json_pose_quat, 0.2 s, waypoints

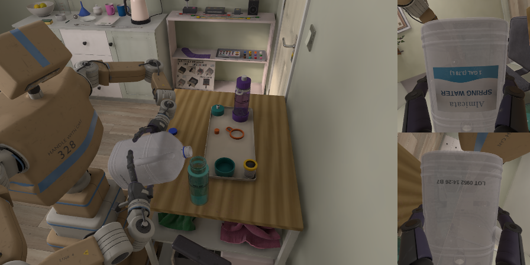R 371 -89 208, -30 95 -7, -30 -3 95, 126, tips 0 -77 144, 0 66 148. L 364 -19 206, -10 -99 -6, 30 3 -95, 126, tips 0 77 145, 0 -69 147. Base. Camera 658 -609 847, -13 74 -66, 99 15 -3
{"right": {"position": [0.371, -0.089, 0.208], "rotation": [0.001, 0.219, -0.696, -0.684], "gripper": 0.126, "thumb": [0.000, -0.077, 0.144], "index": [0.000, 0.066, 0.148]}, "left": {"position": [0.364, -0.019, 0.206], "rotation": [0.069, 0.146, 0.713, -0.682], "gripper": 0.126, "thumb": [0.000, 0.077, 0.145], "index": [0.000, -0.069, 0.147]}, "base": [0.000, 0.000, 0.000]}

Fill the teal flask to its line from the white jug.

{"right": {"position": [0.371, -0.089, 0.209], "rotation": [0.000, 0.219, -0.699, -0.681], "gripper": 0.112, "thumb": [0.000, -0.041, 0.151], "index": [0.000, 0.020, 0.149]}, "left": {"position": [0.364, -0.019, 0.207], "rotation": [0.069, 0.145, 0.716, -0.680], "gripper": 0.114, "thumb": [0.000, 0.042, 0.152], "index": [0.000, -0.022, 0.149]}}
